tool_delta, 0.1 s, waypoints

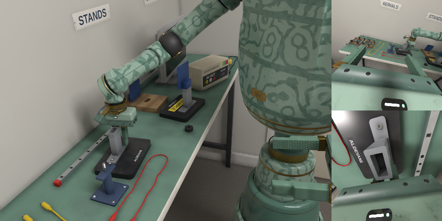R -182 531 797, 0 100 0, -97 0 23, 14. L 167 310 375, -94 12 32, 32 2 95, 110. Base. Camera 567, -3 47 88, 100 7 0

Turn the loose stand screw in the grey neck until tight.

R500500500500500433500 L500500501 B500500500
